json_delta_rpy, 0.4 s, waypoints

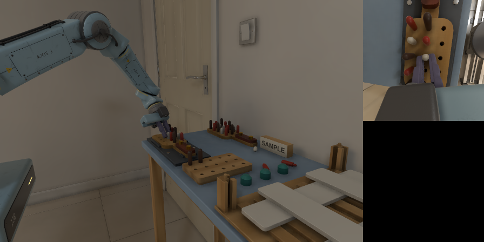R 617 227 37, 18 -59 -79, -96 -28 0, 10. Base. Camera 342 -554 278, 38 90 -23, 92 -40 -4

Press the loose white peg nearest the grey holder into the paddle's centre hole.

{"arm": {"position": {"x": 0.0, "y": -0.1, "z": -2.0}, "grip": 0.35}}
